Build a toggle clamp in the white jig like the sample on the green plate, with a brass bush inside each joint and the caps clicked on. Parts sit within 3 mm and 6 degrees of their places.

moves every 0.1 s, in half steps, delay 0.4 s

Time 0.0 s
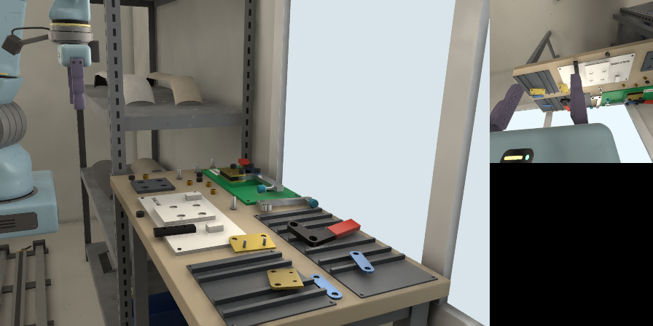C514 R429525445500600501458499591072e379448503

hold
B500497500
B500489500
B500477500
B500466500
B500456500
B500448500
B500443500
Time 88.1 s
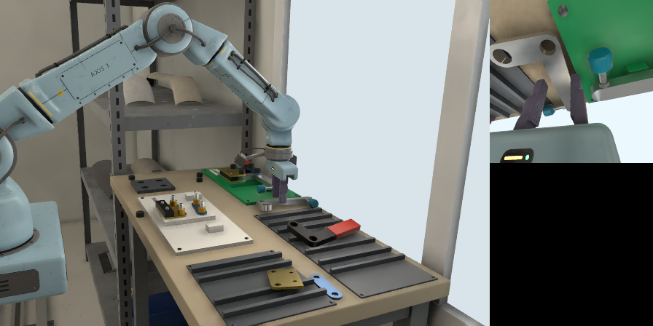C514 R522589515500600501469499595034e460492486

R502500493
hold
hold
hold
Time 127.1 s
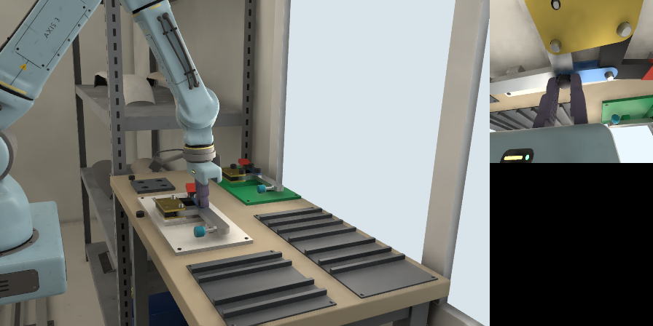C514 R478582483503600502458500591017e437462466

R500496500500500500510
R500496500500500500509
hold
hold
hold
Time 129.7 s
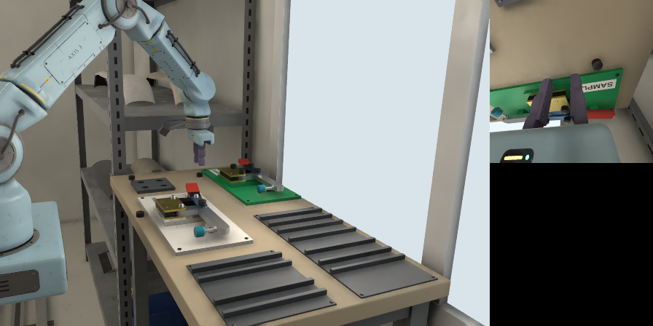C514 R467580568500600501457500590026e428484512

hold
hold
R502510499
R504522499
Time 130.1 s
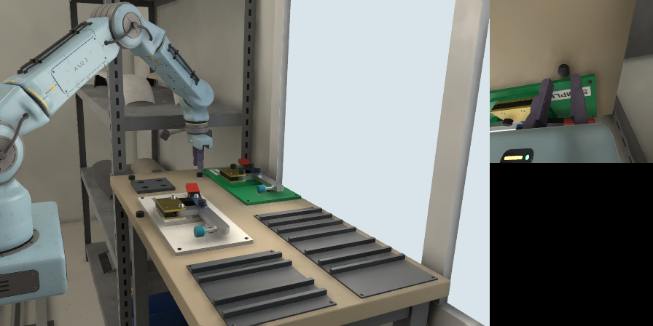C514 R466585574500600501457500590026e428489516

R506532498
R502532499
R500520500
R500506500
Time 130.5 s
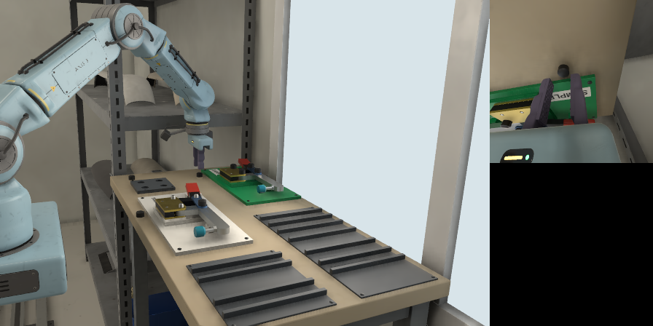C514 R467587573500600501457499590026e429490516

hold
R500500500500500500474
hold
hold
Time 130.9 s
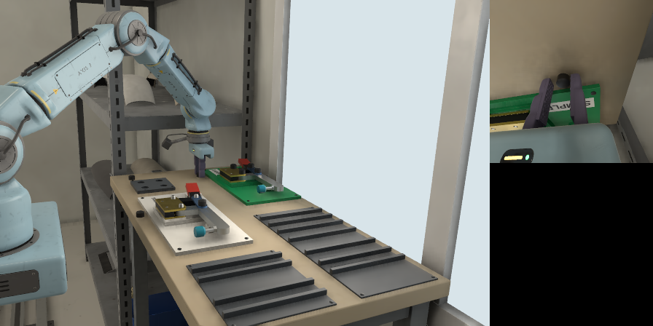C514 R467591573500600501457499590026e430493518

hold
hold
hold
R501482498
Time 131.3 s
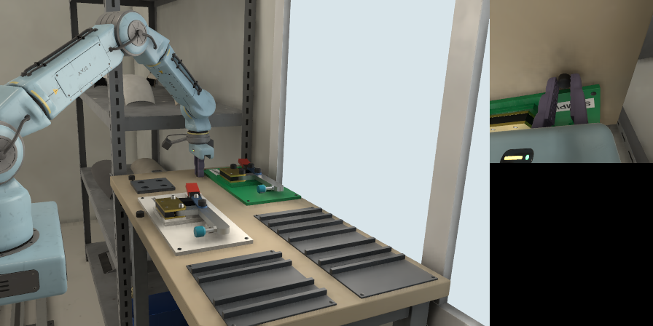C514 R467591573500600501457499590017e430493518

R501462489
R504456458
R507462424
R511470398e496436443
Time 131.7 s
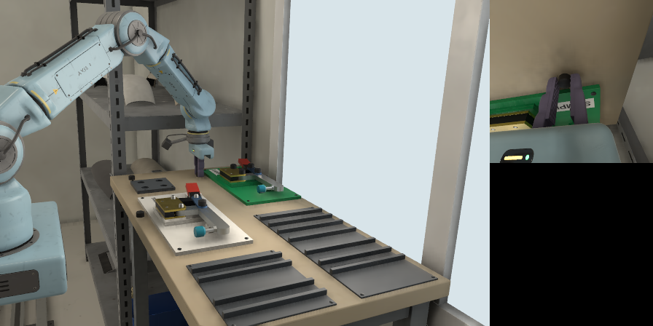C514 R467589573500600501457499590017e430492517

R510476388
R509482384
R510484380498500501500
R510486380
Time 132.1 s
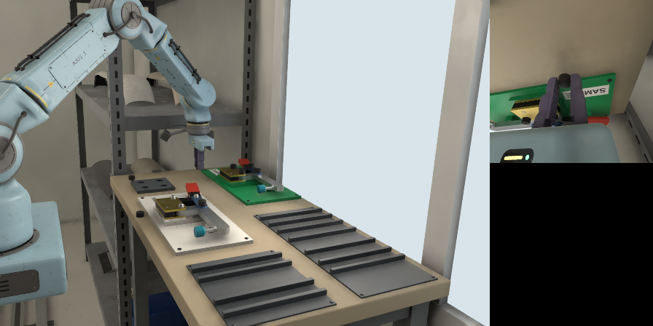C514 R468582558500600501457499590017e429480507

R511486382
R510484380
R511486382498500501500
R510492386
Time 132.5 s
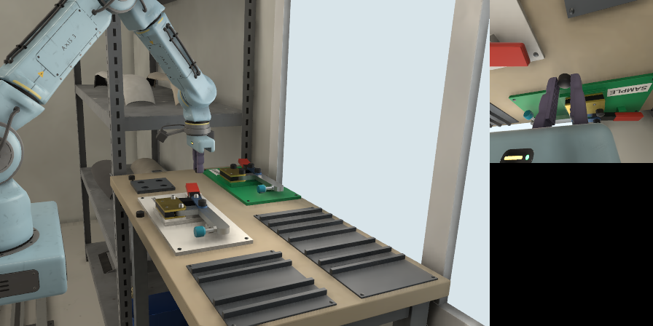C514 R471578530500600501457499590017e429469493

R510500394
R507514422
R503524456
R502518485
